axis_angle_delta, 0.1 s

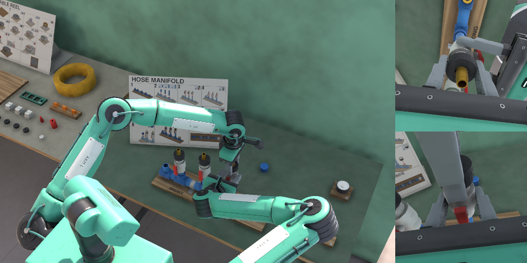R 609 -102 192, 94 1 -34, 1 -100 0, 41. L 611 -102 235, 0 1 -100, -100 -1 0, 41. Base. Camera -299 -540 1443, 59 37 -71, 49 -87 -5

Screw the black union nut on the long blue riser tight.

right position: 0.0 0.0 0.0; rotation: -0.85 -0.15 0.51 0.1; gripper: 3.1
left position: 0.0 0.0 0.0; rotation: 0.01 0.03 -1.00 21.5; gripper: 3.5
base: 0.0 0.0 0.0
